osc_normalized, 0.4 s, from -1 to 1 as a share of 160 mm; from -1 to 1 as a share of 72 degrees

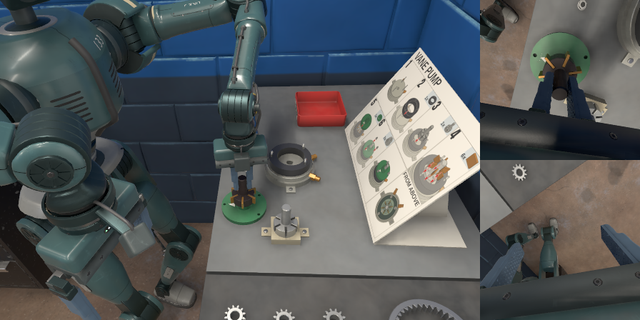R 385 -287 245, 0 0 -100, 0 -100 0, 110. L 413 64 83, 0 -1 -100, 89 46 0, 20. Base. Camera 639 -440 636, -31 69 -66, 93 37 -6

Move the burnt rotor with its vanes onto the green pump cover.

[0.000, 0.000, 0.000, 0.000, 0.000, 0.000, -1.00, 0.001, 0.000, -0.013, 0.000, 0.000, 0.000, 0.42, 0.000, 0.000, 0.000]
